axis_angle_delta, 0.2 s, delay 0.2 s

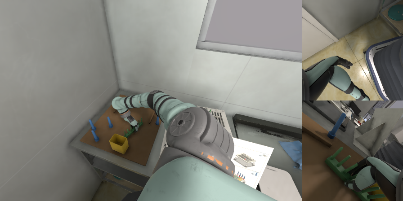R 377 -429 828, 0 0 -100, -99 16 0, 14, tips 13 25 104, 18 51 105, 3 51 105. L 87 275 537, -56 -40 -73, -67 -29 68, 81, tips 13 10 103, 18 -89 104, 3 -90 105. Base. Head -59 40. Camera 51 -74 1496, 37 -65 -66, -86 -52 3

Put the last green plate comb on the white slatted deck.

right position: 0.0 -0.1 4.4; rotation: -0.03 -0.02 -1.00 3.5; gripper: 0.1; thumb: 0.1 1.0 -0.3; index: -0.1 -0.6 -0.2; middle: 0.0 -0.4 -0.2
left position: 0.0 0.0 0.0; rotation: -0.30 -0.95 0.00 0.1; thumb: 0.0 0.0 0.0
base: 0.0 0.0 0.0
head: 0.1 0.0
